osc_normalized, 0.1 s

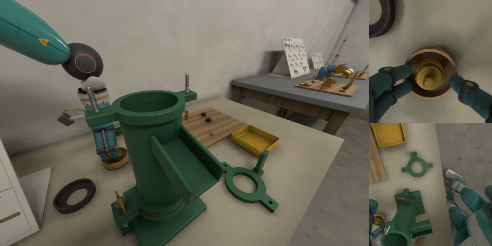R 362 -197 385, 0 1 -100, -88 -48 -1, 126, tips 0 -75 146, 12 74 147, -12 74 147. L 497 210 46, -2 0 -100, 93 36 -2, 45, tips 0 32 145, 12 -30 146, -12 -30 146. Base. Head 0 30. Camera 199 0 309, 87 0 -50, 0 -100 0

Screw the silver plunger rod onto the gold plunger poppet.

[0.000, 0.000, 0.000, 0.000, 0.000, 0.000, -1.00, 0.000, 0.000, 0.000, 0.000, 0.000, 0.000, 0.000, 0.000, 0.000, 0.000, 0.000, 0.069, 0.000, 0.000, 0.000, 0.29, 0.000, -0.008, 0.002, 0.000, 0.000, 0.000, 0.000, 0.000, 0.000, 0.000, 0.000, 0.000, 0.000, 0.000]
